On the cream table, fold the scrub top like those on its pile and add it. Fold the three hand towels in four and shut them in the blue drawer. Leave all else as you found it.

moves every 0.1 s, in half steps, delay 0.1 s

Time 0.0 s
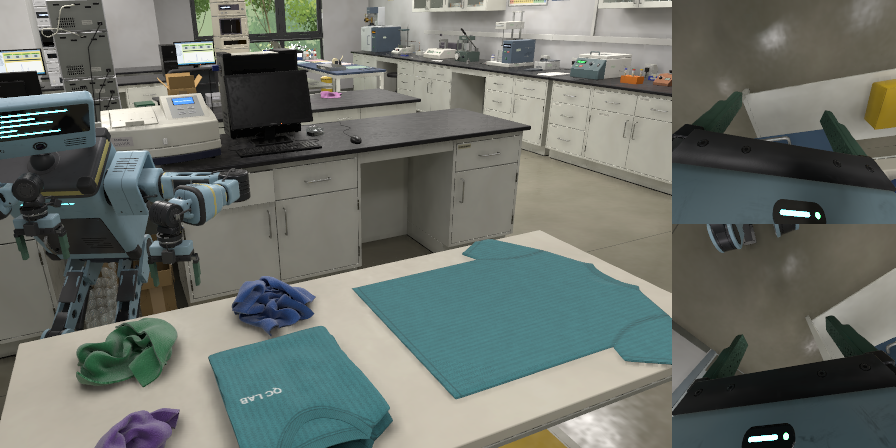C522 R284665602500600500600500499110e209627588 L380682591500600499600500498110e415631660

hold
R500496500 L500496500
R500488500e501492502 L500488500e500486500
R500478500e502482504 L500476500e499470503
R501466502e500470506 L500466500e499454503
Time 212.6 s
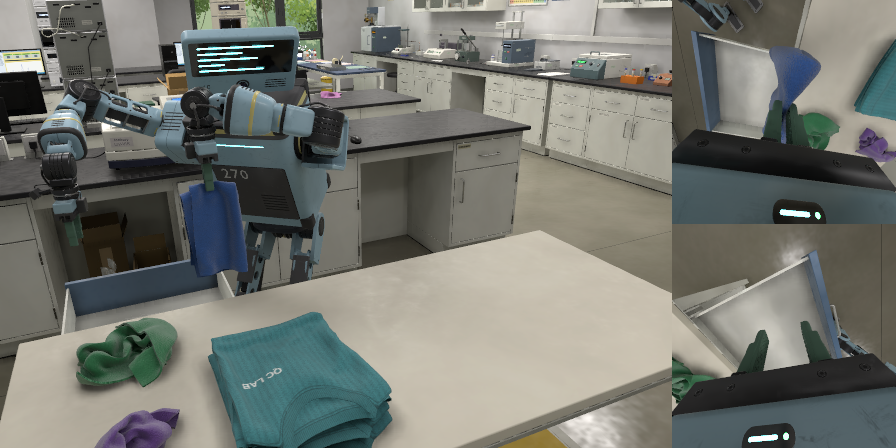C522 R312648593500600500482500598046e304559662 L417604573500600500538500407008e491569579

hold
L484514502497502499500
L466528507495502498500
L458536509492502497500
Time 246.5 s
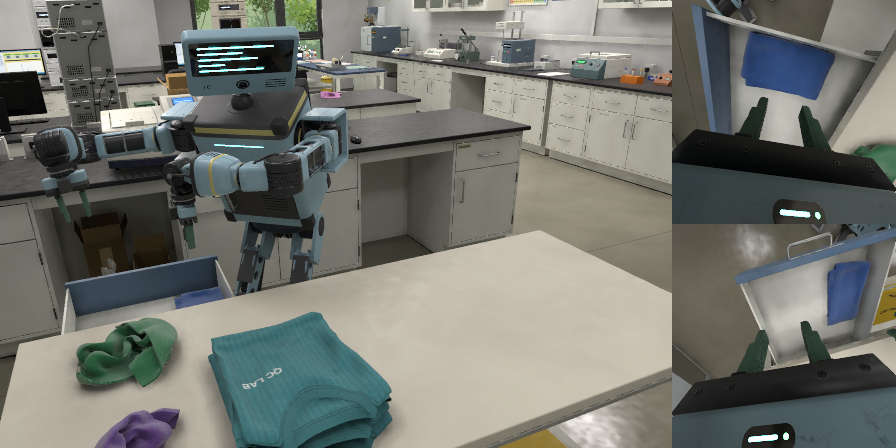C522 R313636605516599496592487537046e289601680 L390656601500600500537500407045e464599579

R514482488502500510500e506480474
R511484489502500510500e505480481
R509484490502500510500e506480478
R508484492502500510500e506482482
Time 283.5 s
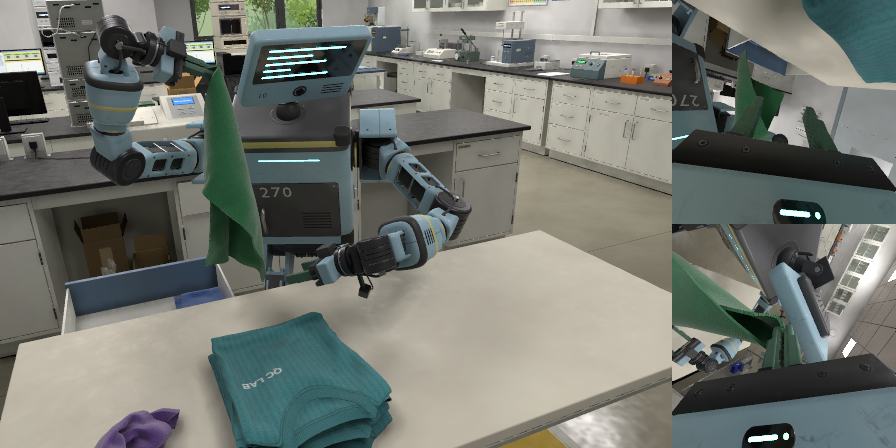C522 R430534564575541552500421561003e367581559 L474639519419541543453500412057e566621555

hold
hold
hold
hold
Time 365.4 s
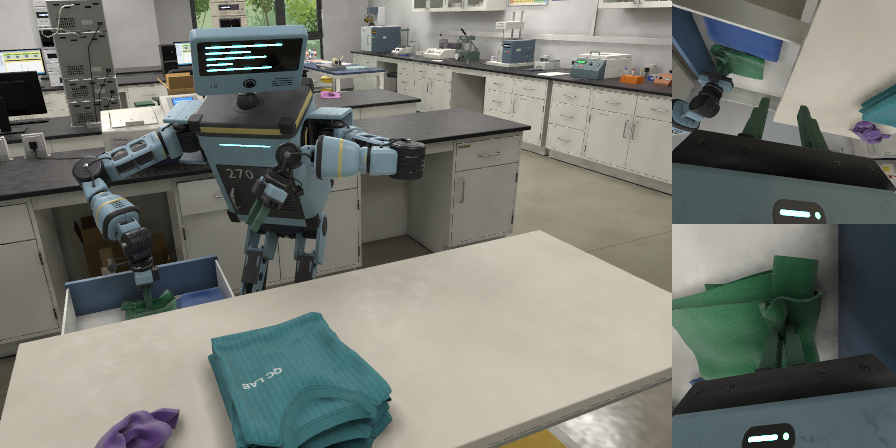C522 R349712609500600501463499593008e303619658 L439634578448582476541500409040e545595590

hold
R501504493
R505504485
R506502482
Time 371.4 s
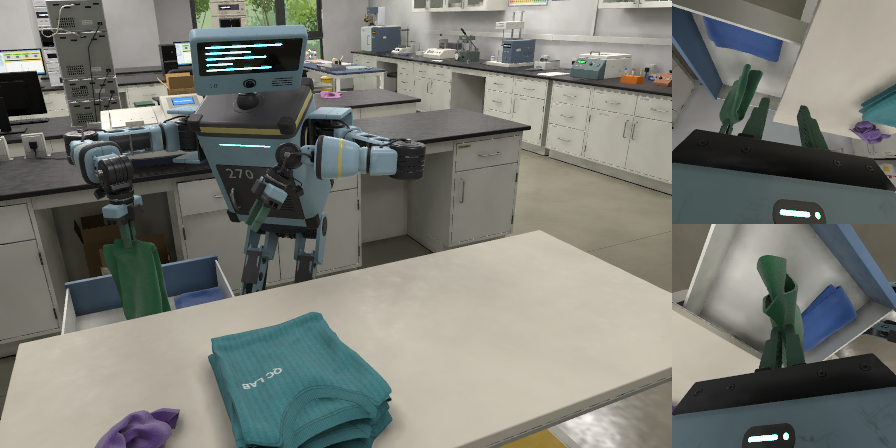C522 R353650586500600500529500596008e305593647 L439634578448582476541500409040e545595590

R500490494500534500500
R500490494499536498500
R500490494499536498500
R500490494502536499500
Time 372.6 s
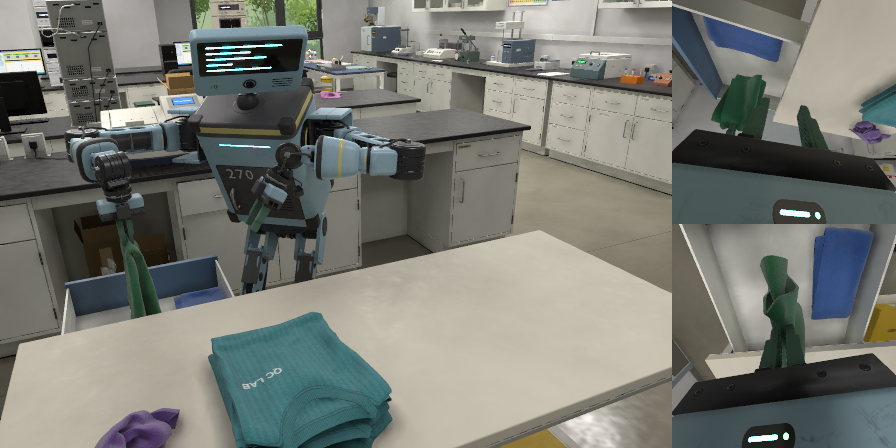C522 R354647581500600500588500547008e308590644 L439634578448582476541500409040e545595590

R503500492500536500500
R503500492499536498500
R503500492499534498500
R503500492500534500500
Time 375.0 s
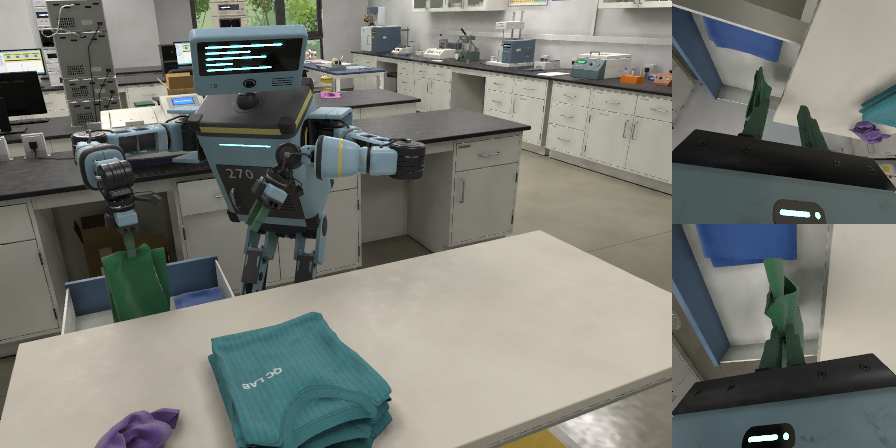C522 R361649567500600500548500412008e318591633 L439634578448582476541500409040e545595590

R505502491500520500500
R501500497500508500500
hold
hold
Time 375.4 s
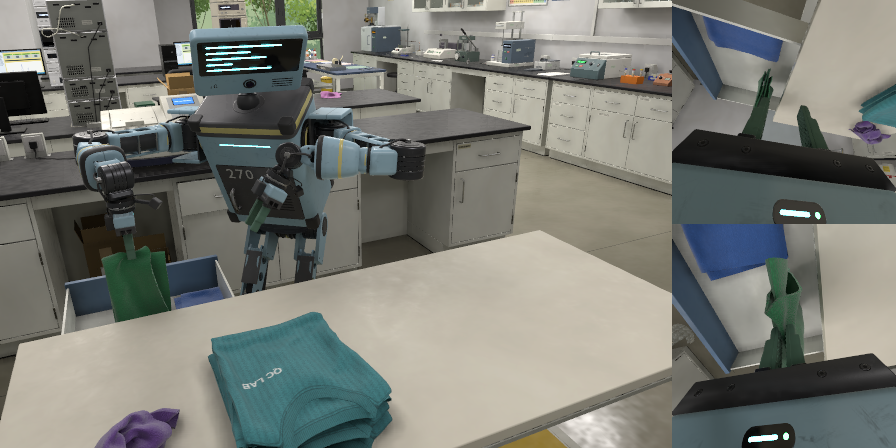C522 R362649566500600500536500407008e319591631 L439634578448582476541500409040e545595590

hold
hold
hold
hold
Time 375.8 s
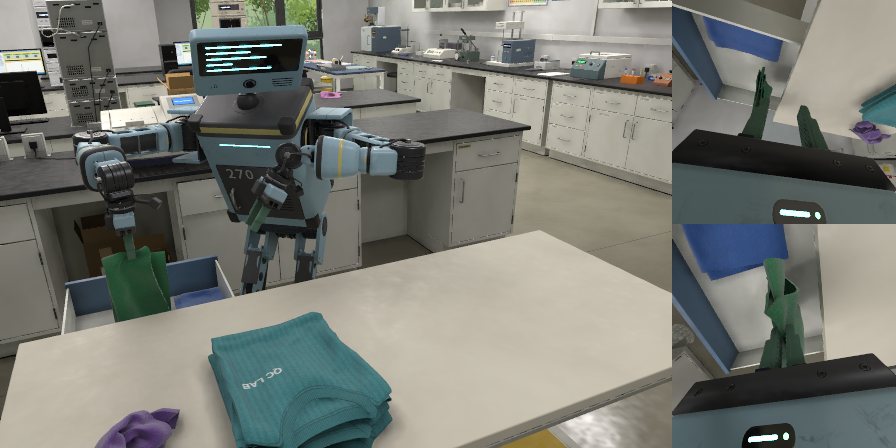C522 R362649566500600500536500407008e319591631 L439634578448582476541500409040e545595590

hold
hold
hold
hold
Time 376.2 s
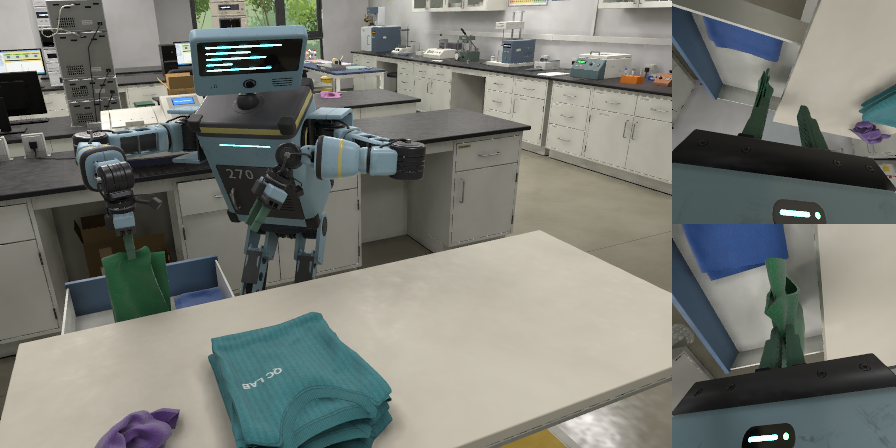C522 R362649566500600500536500407008e319591631 L439634578448582476541500409040e545595590

hold
hold
hold
hold
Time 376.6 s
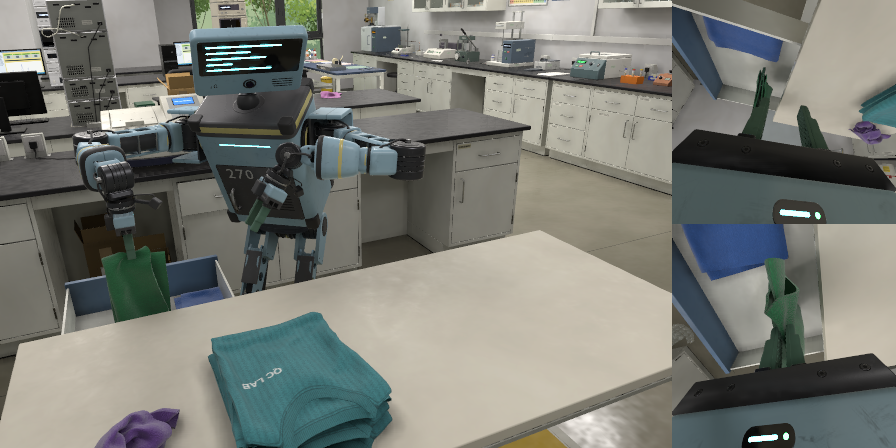C522 R362649566500600500536500407008e319591631 L439634578448582476541500409040e545595590

hold
hold
hold
hold
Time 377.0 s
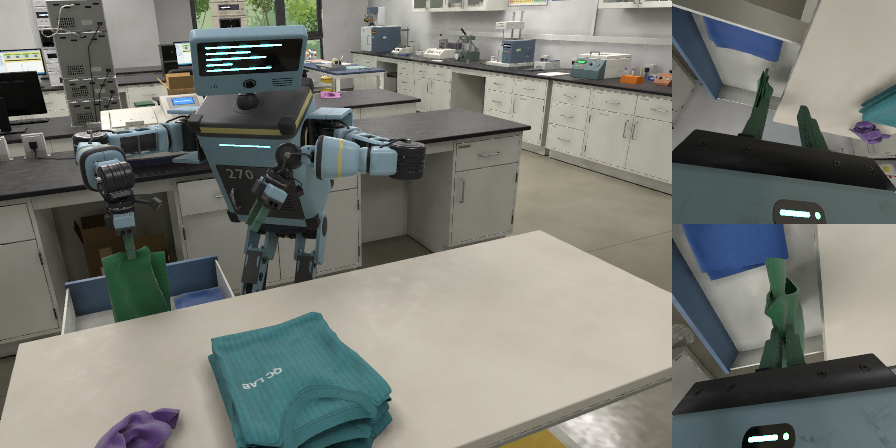C522 R361649566500600500536500407008e319591631 L439634578448582476541500409040e545595590

hold
hold
hold
hold
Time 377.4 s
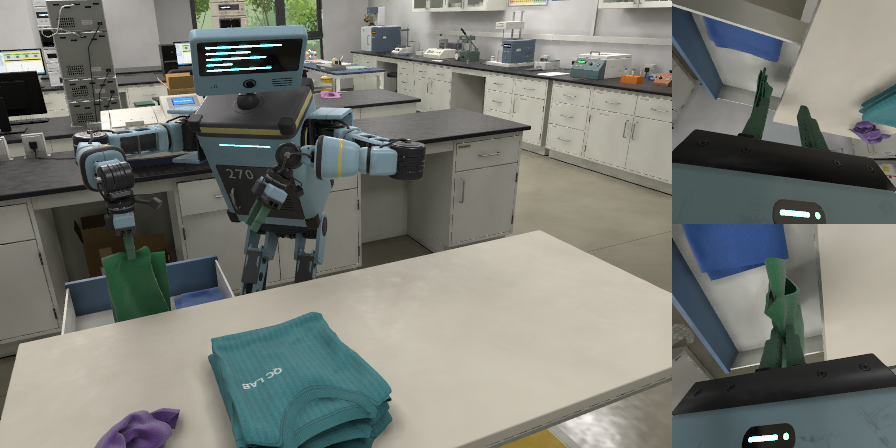C522 R362649566500600500536500407008e319591631 L439634578448582476541500409040e545595590

hold
hold
hold
hold
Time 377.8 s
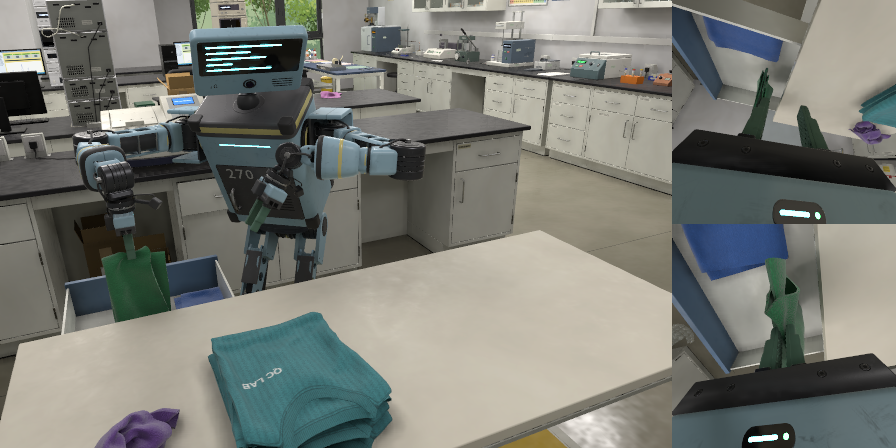C522 R362649566500600500536500407008e319591631 L439634578448582476541500409040e545595590

hold
hold
hold
hold
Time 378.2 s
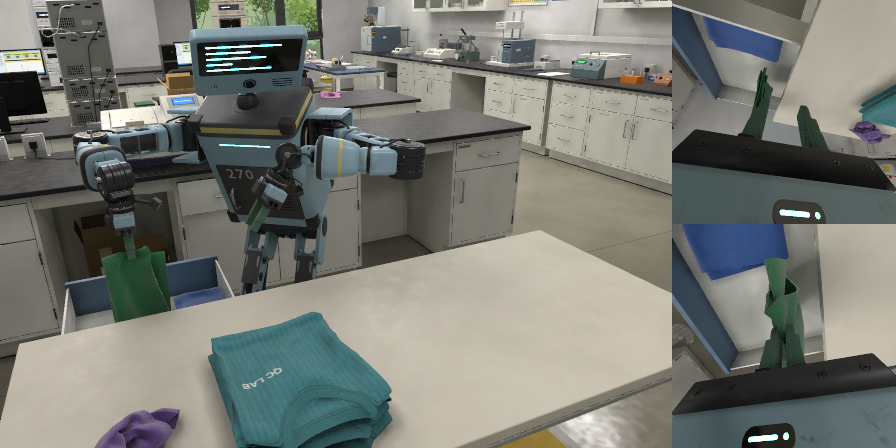C522 R362649566500600500536500407008e319591631 L439634578448582476541500409040e545595590

R512512482
R522526465
R527532456
R523530462
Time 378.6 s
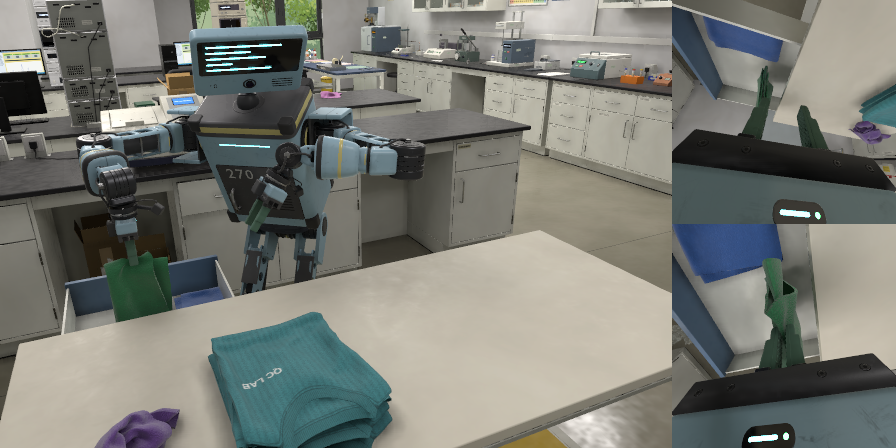C522 R365653561500600500537500407008e323592628 L439634578448582476541500409040e545595590

R507530495
R488530529
R480530545
R481528549
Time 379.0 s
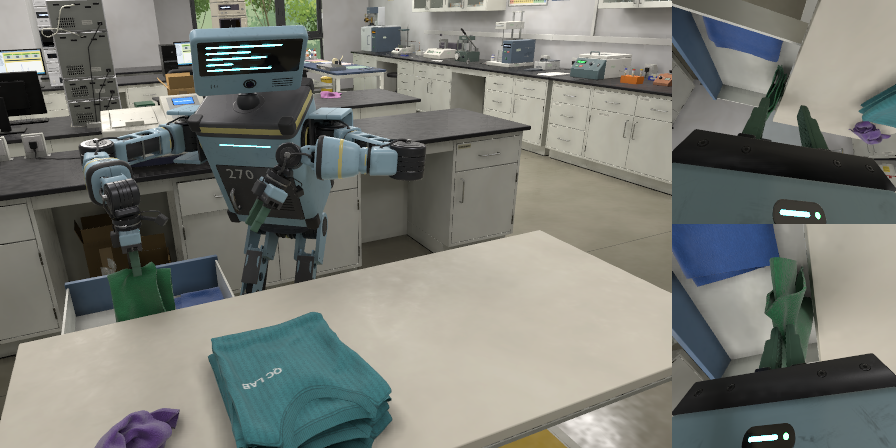C522 R365660562500600500536500407008e325596626 L439634578448582476541500409040e545595590

R481526549e463504531
R481524547
R479524548
R478528552
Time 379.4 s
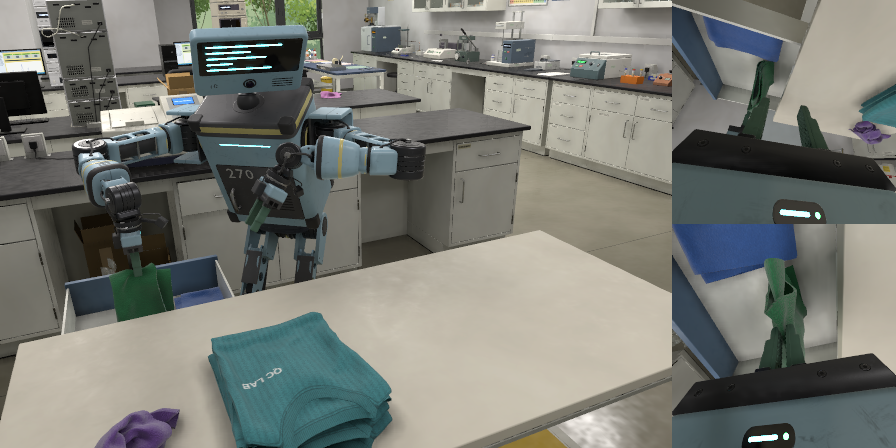C522 R361665572500600500537500407008e317597633 L439634578448582476541500409040e545595590

R475542560
R471558571
R469568578
R469568576e464520554
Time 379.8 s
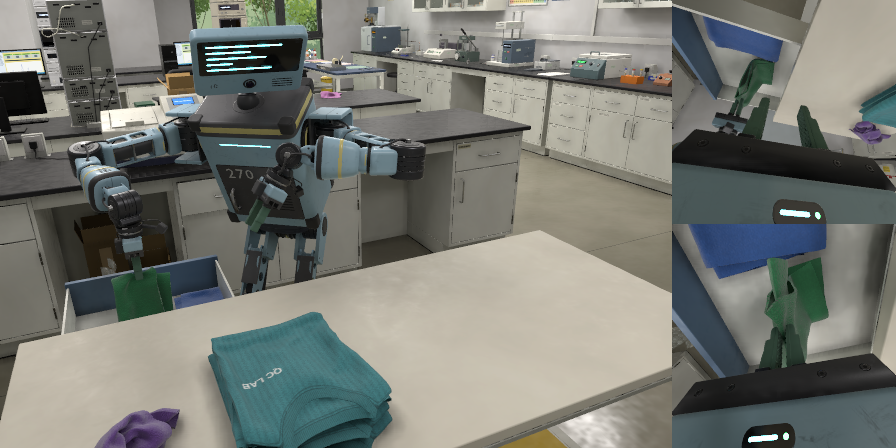C522 R355676586500600500537500407008e308602643 L439634578448582477541500409040e545595590

R470564569
R474562563
R476562562
R477562559
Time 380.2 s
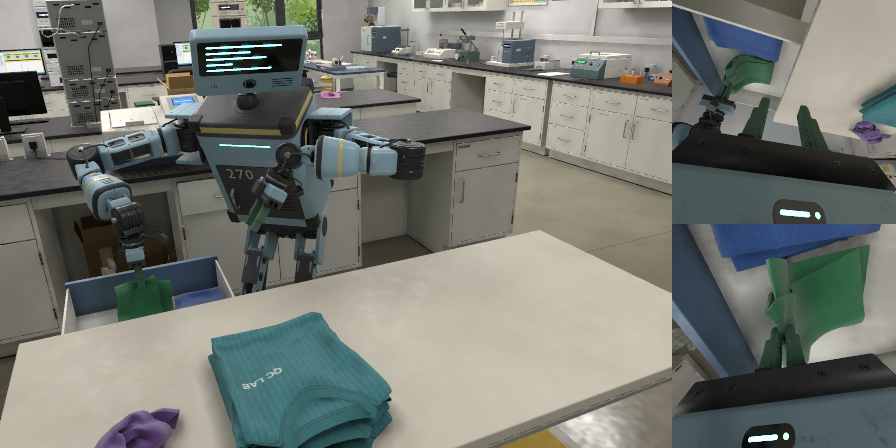C522 R349690601500600500537500407008e302607655 L439634578448582476541500409040e545595590

R479554550
R483544542
R484540539
R484536535e493504520
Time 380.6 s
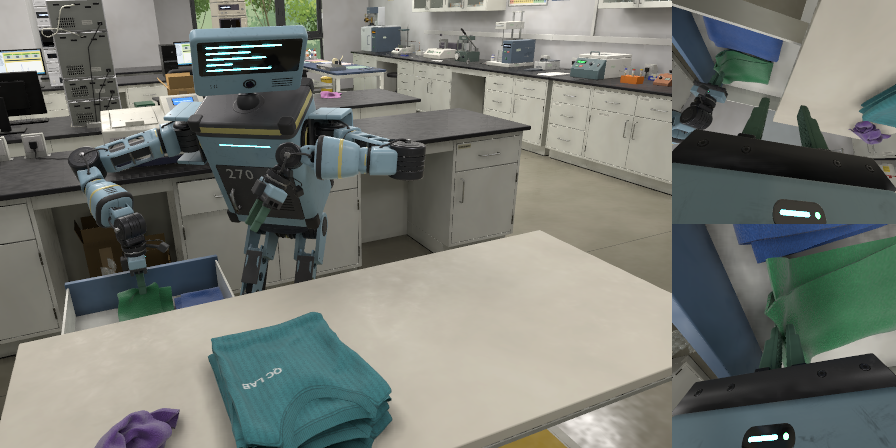C522 R345701612500600500537500407008e298611663 L439634578448582476541500409040e545595590

R491522521e498500510
hold
hold
hold
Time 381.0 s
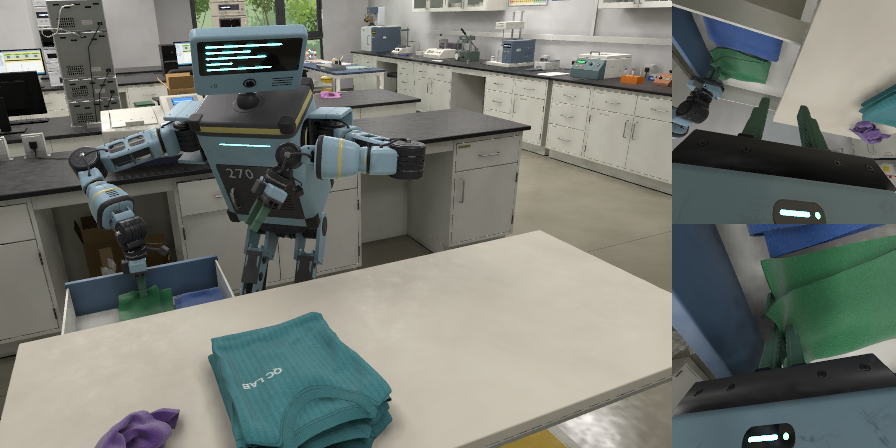C522 R344705616501600500537500407008e298612666 L439634578448582476541500409040e545595590

R499506503501502502530
R499508503500500500500
R498506505
R496496506500500500500
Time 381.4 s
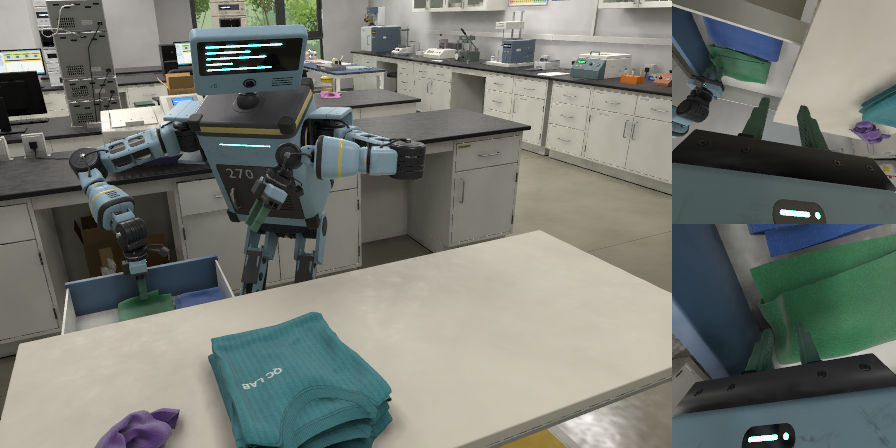C522 R344706616500600500537500407037e298613666 L439634578448582476541500409040e545595590

R499484507
R500470504
R502446495
R504422488
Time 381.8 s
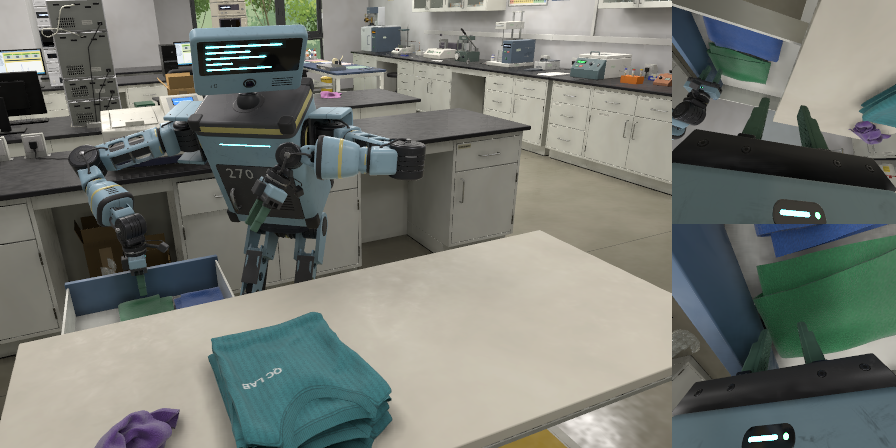C522 R343702618500600500537500407038e297611668 L439634578448582476541500409040e545595590

R506412484
R508414482500498500500e496462495
R512428467500486500500
R517442452500474500500
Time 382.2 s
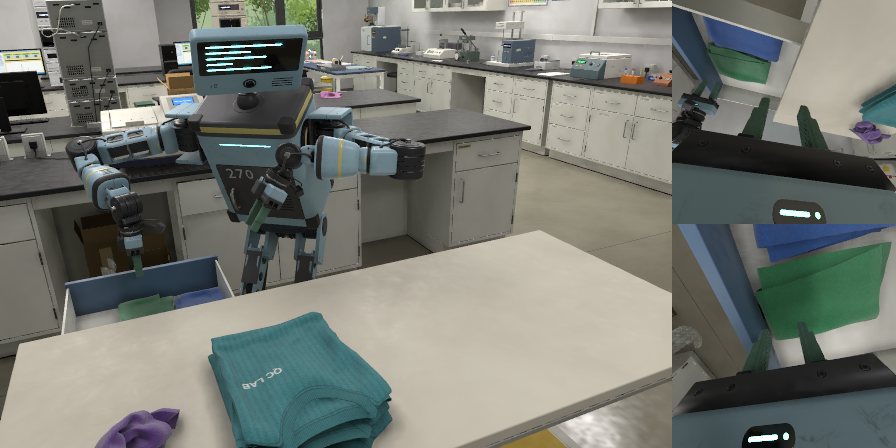C522 R345683613500600499538499408038e295604669 L439634578448582477541500409040e545595590

R517448443500468500500
R517450443501468502500
R520450444501468502500
R520450444500468500500
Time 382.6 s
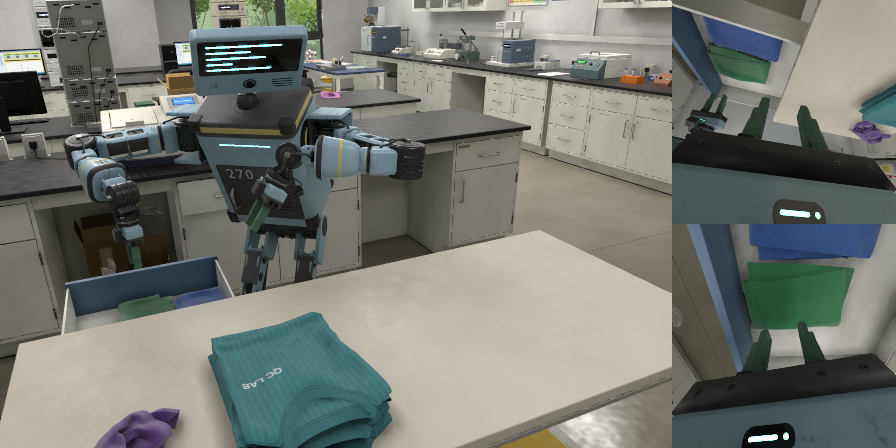C522 R348672601500600500559500419038e298600660 L439634578448582476541500409040e545595590

R517450443500468500500
R517450443500468500500e525474457
R518450445500468500500e526472459
R517454447500470500500
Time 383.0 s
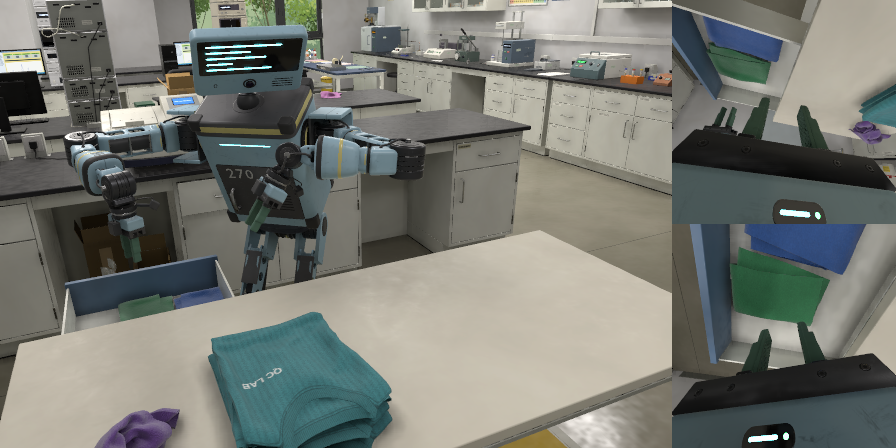C522 R352660589500600500577500436038e303595650 L439634578448582476541500409040e545595590

R510472468500482500500
R504490488
hold
hold
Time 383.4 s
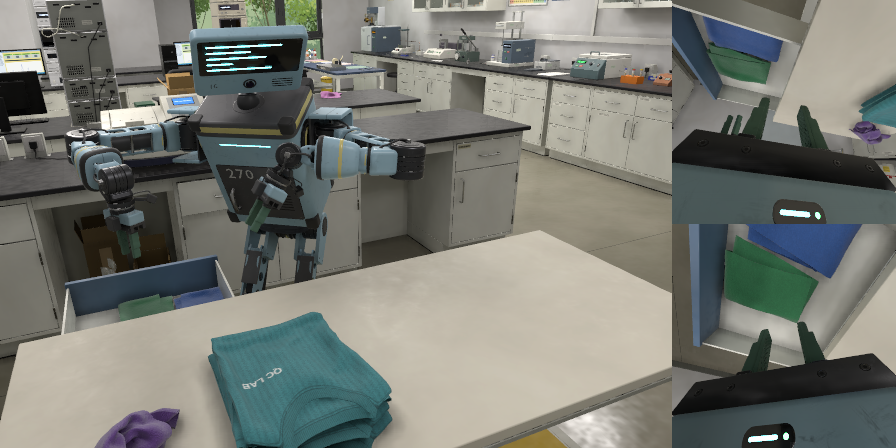C522 R354656583500600500583500445038e307592644 L439634578448582476541500409040e545595590

hold
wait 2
R498500501
hold
hold
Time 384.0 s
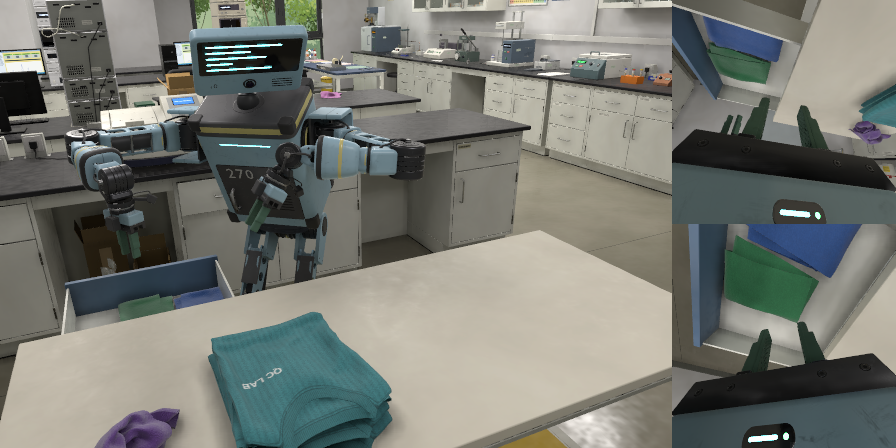C522 R354656583500600500583500444038e307592644 L439634578448582476541500409040e545595590

hold
R483498505498486505506
R464494513493474509500
R457492516491470510500
R456492514494470511500
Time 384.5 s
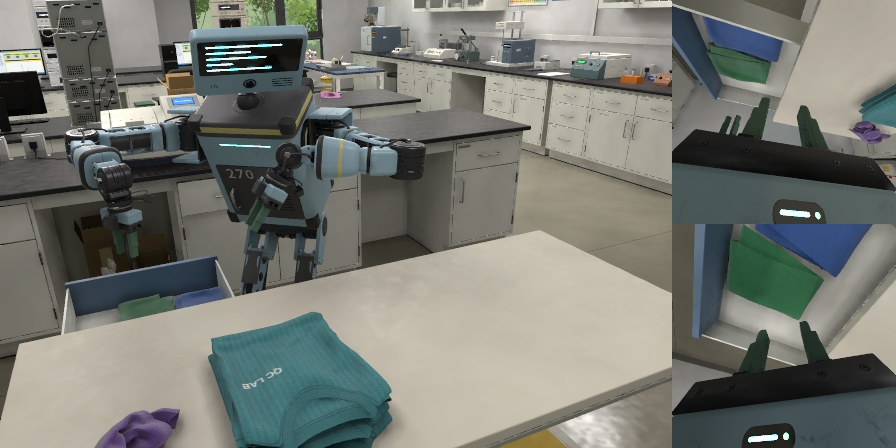C522 R350655584497600498588502453044e305592647 L439634578448582477541500409040e545595590

R458492513494468511500
R460492512494468511500
R458492513494470511500e479490539
R458492513492470512500e481492538
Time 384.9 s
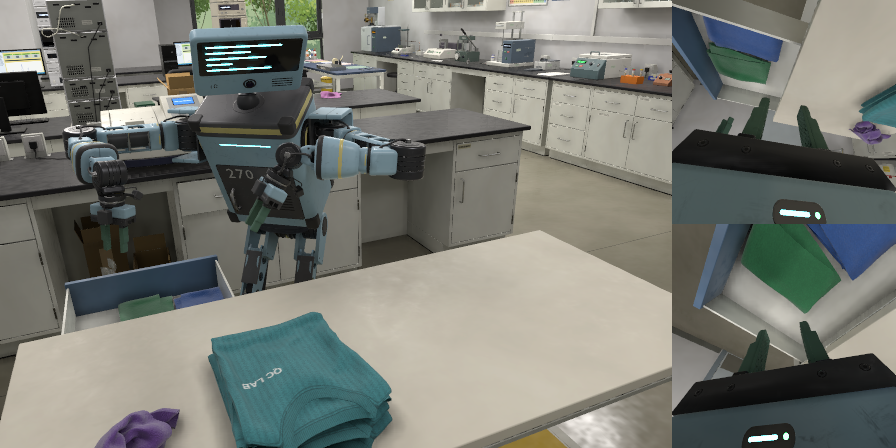C522 R341653587490599491596507475044e301591655 L439634578448582477541500409040e545595590

R460492512492470512500e483494537
R460492512494470511500
R458488513493470509500
R459492515494470511500
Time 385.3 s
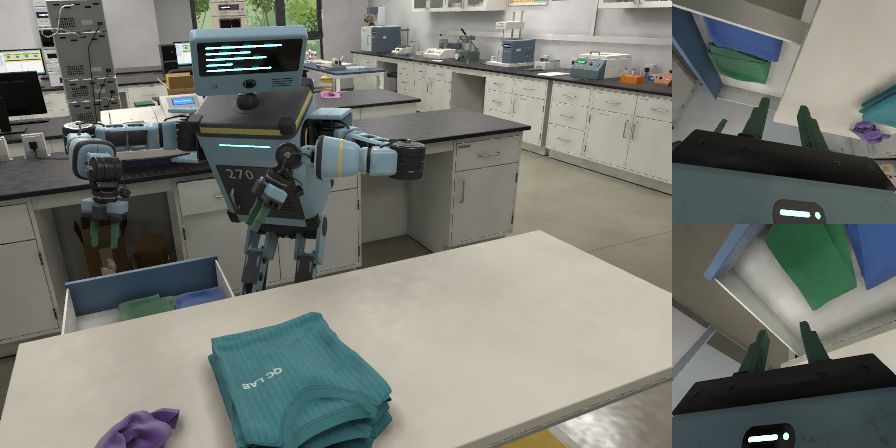C522 R332651590485597483599515496044e297589663 L439634578448582476541500409040e545595590

R460492512492470512500
R460492512494470511500
R460492512494470511500
R460492512492470512500
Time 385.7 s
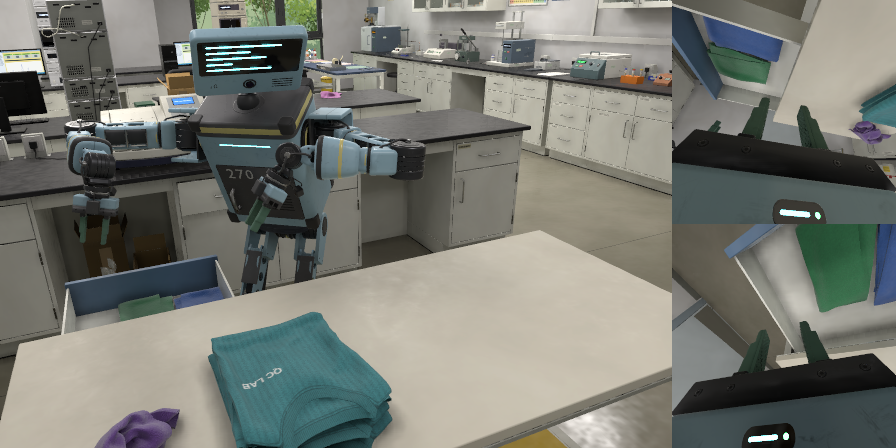C522 R323650593482595475596523518044e294590674 L439634578448582476541500409040e545595590

R460490512493470509500
R460490512493470509500
R460490512492470512500
R462492513492470512500
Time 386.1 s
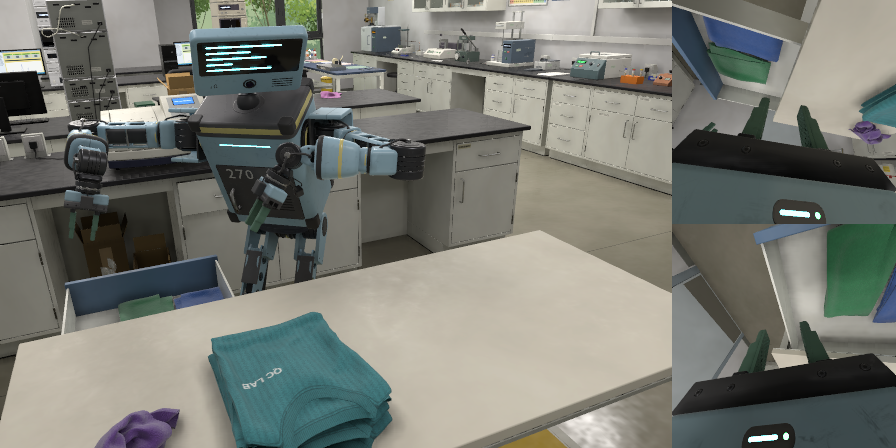C522 R314648596482592466587531538044e291592685 L439634578448582476541500409040e545595590

R462492513494470511500
R460490514494470511500
R460490512494470511500
R463492511493472509500
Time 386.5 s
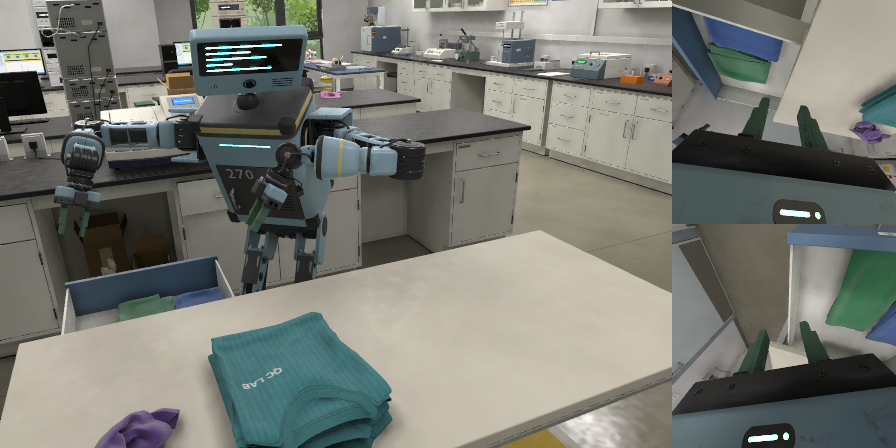C522 R306646599483589457573540555044e291593696 L439634578448582477541500409040e545595590

R477494507496482506500
R493498503
hold
hold
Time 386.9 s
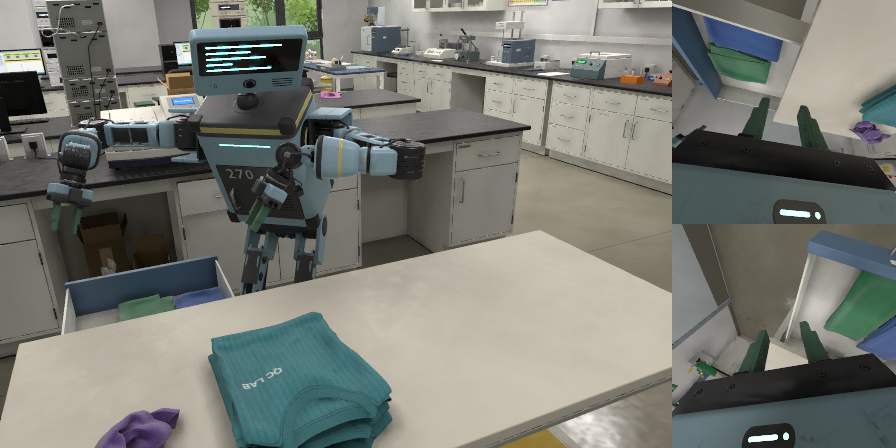C522 R301644601486587452563545563044e291594702 L439634578448582476541500409040e545595590

hold
B504502506
B510505518
R500500496500500500500 B518509532
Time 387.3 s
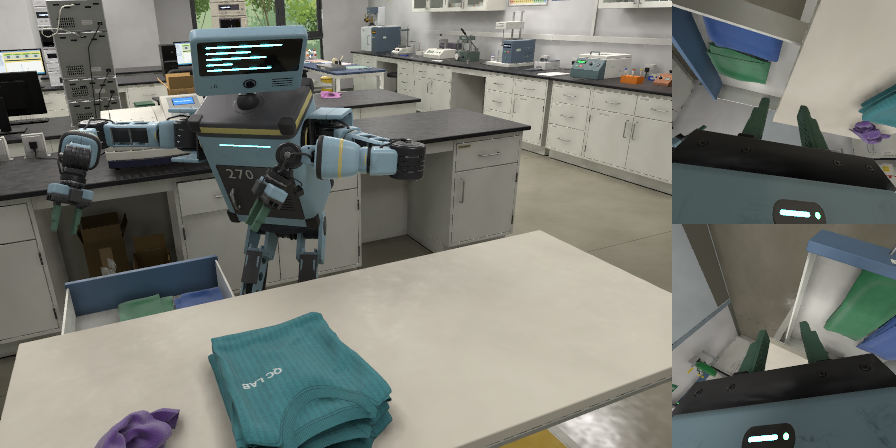C522 R301644600486587452563545564044e291594701 L440634578448582476541500409040e545595590

B525513544
B531517553
B536520562
B540523569
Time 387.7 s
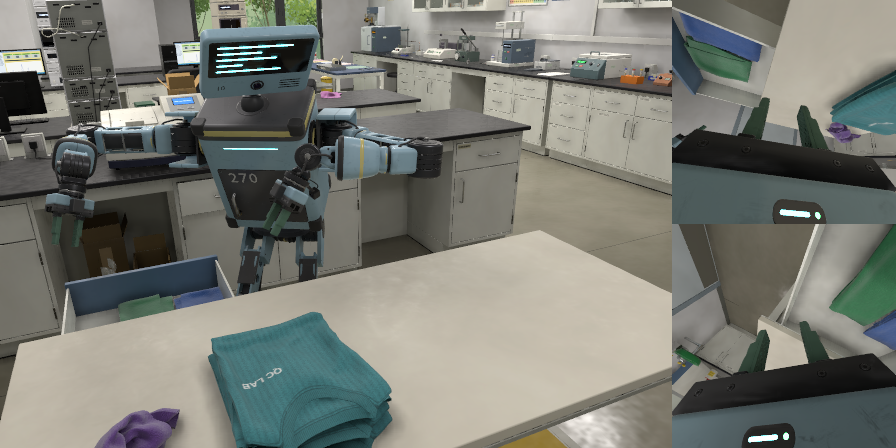C522 R316644572492587451554545571044e294594671 L456634568452582470553500415040e559595593

R502500499 B542524574
B542525576
B542525575
B541524573
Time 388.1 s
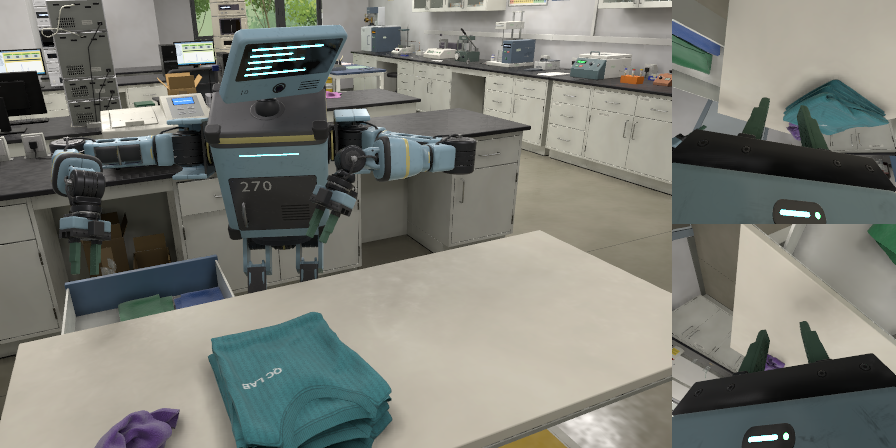C522 R351645528503587451538545581044e307594620 L488634554459582460570500428040e583595602

B539522568
B535520562
B530516553
B523513542
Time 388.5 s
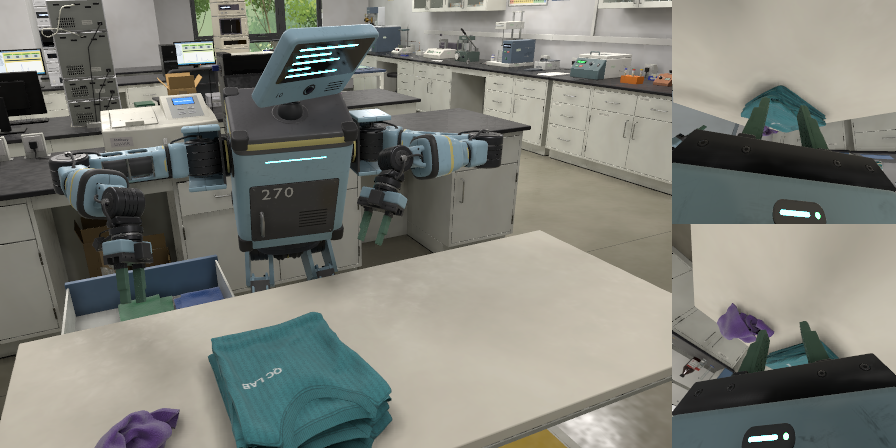C522 R392645494513587452520545587044e330594576 L521635548468582453583500444040e604595615

B517509530
B510505517
hold
hold
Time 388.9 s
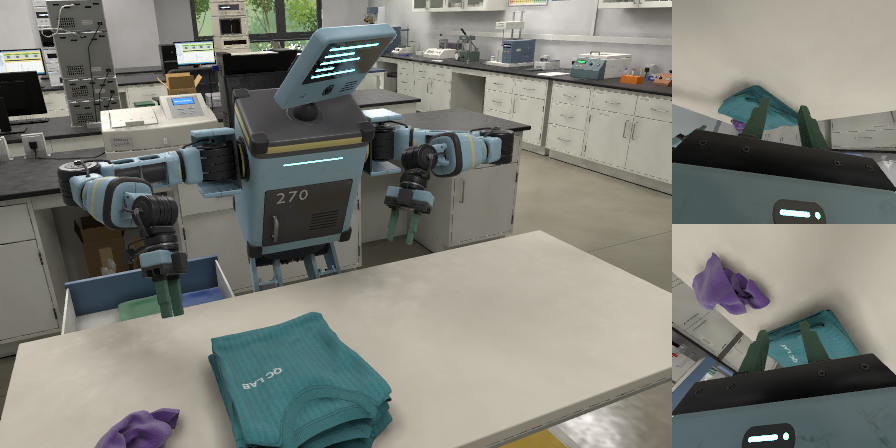C522 R414644482517587454511545589044e344594557 L537635548473582450588500453040e613595622

hold
hold
hold
hold
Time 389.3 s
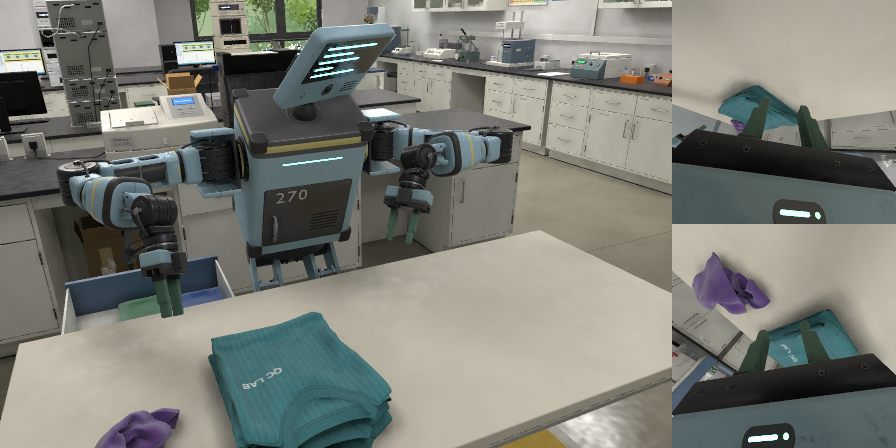C522 R413644482518587453511545589044e343594557 L536634549473582450588500453040e612595622

hold
R475516471493492503500
R454530441484486504500
R443538431483484505500
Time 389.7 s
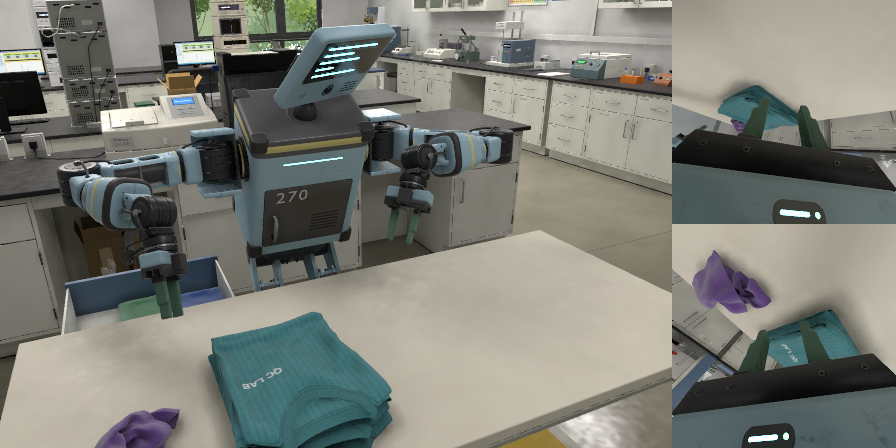C522 R411646480518586452509547588044e343594557 L536634549473582450588500453040e613595622

R444536432483482505500
R444536432483482505500
R444536432481484506500
R443536431481484506500
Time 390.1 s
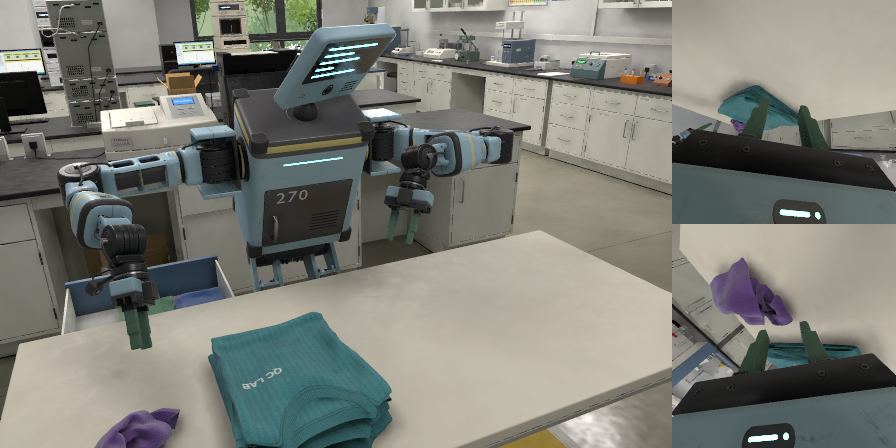C522 R399654465522580445496557582044e343596558 L536634549473582450588500453040e613595622

R448536431481484506500
R457538433481484506500
R468540438481486506500
R475542439481488506500
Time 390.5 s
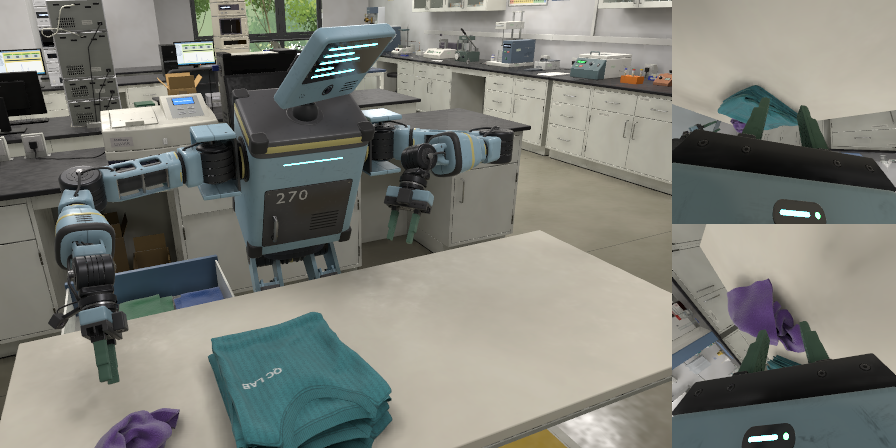C522 R388662451526574437483567572044e346598553 L536634549473582450588500453040e613595622

R476540443483488505500e531518461
R485524463489494505500
R494506485
R499500498498500501500
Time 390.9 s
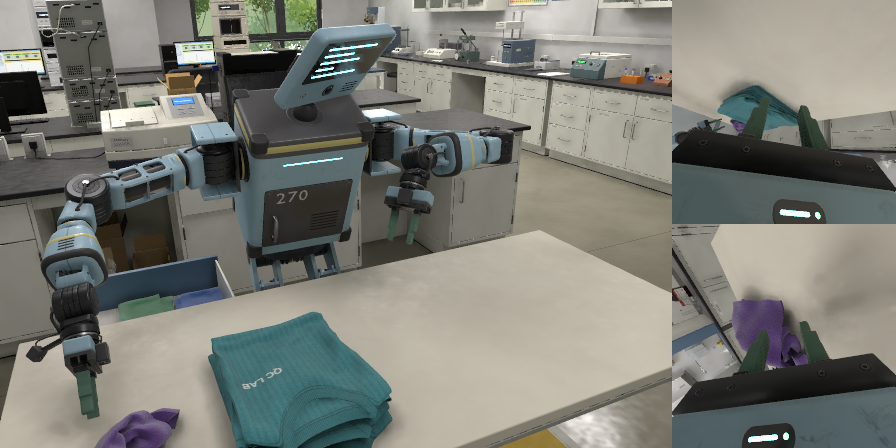C522 R384670440528567432475574563044e351601546 L536634548473582450588500453040e613595622

hold
hold
R504506490504510490500
R508510482509520481500
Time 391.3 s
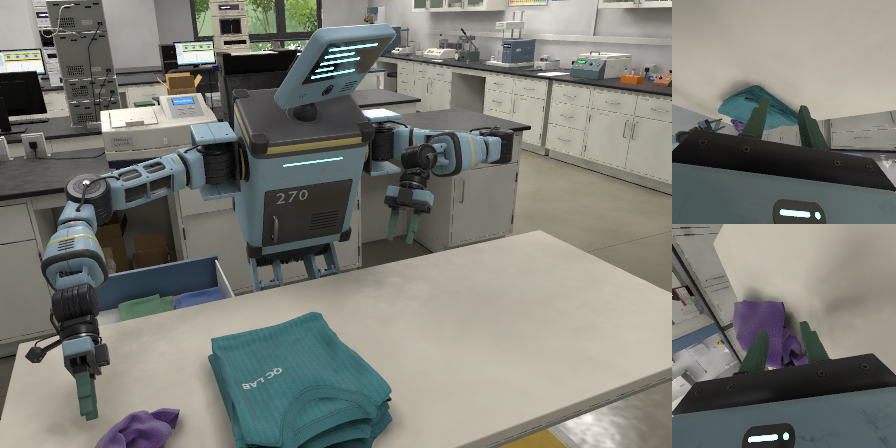C522 R383670440528567431475574562044e351602546 L536634549473582450588500453040e613595622

R509512479511522478500
R507514480511522478500
R506514478512522478500
R507514480511522478500
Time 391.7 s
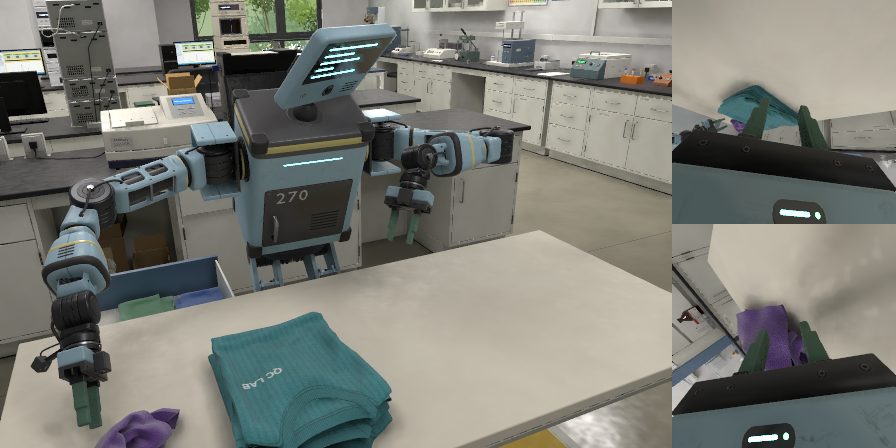C522 R385672435528568432496572569044e355603542 L536634549473582450588500453040e613595622

R505512487505514487500
R501508493
R502504495
R501506497500500500500
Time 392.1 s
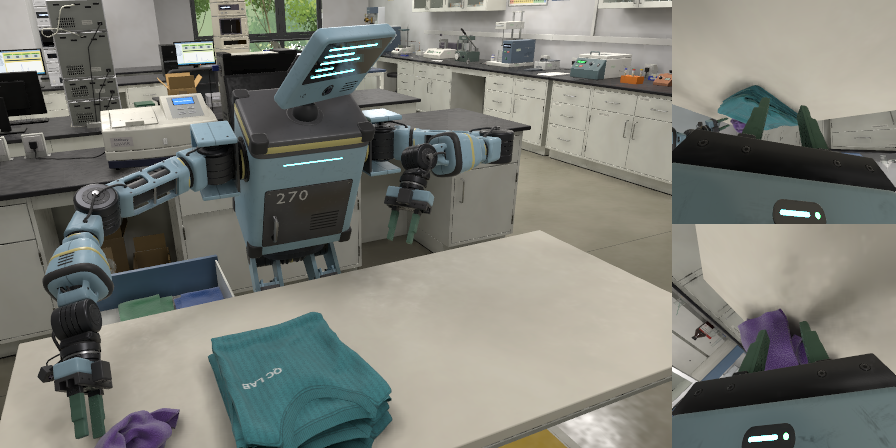C522 R386675433528568432511568573044e359606539 L536634548473582450588500453040e613595622

hold
hold
hold
hold
hold
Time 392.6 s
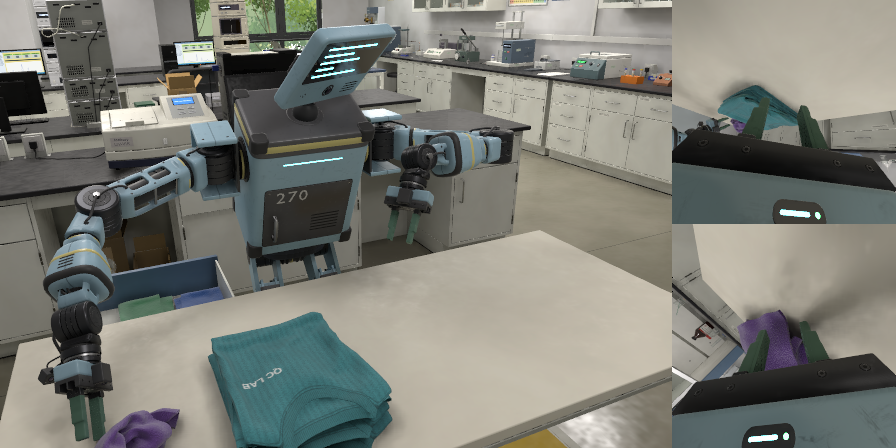C522 R386676432528568432511568572044e359606539 L536634549473582450588500453040e613595622

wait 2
R501500497
R501500493
R502502490
R504502490
R507502486
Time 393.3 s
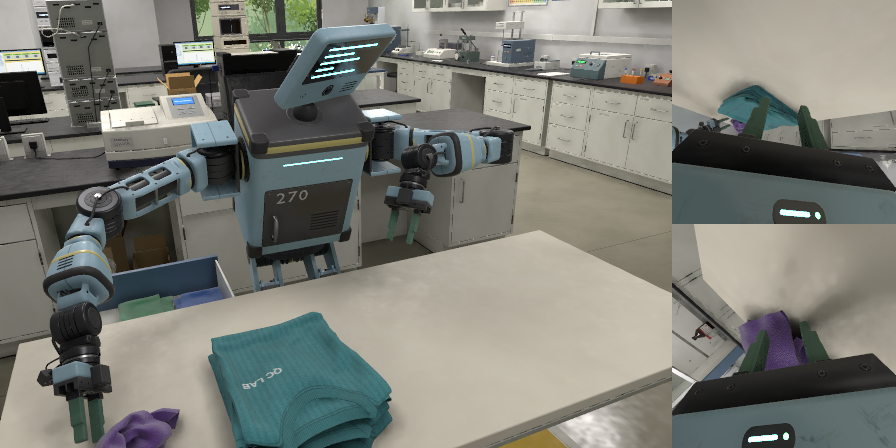C522 R387676430528568432511568572044e360607538 L536634549473582450588500453040e613595622

R507500480
R508500477
R508500477
R508500477
